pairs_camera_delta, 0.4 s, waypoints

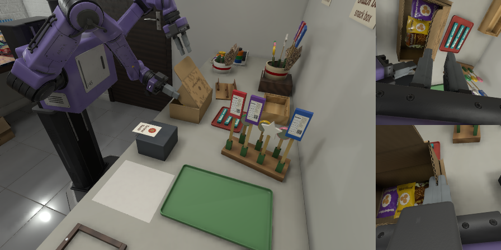R -47 -130 850, 86 51 -4, -36 55 -75, 2. L -10 -323 860, 39 82 41, 88 -20 -43, 22. Base. Camera 523, 2 -80 -60

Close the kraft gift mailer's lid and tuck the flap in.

R: position x=+0 y=+0 z=+0 rotation rx=+0.2 ry=+0.1 rz=-0.1 grip=-2 | L: position x=+3 y=+42 z=+24 rotation rx=+2.0 ry=+5.7 rz=+1.1 grip=+11 | base forward=+0 left=+0 turn_left=+0.0
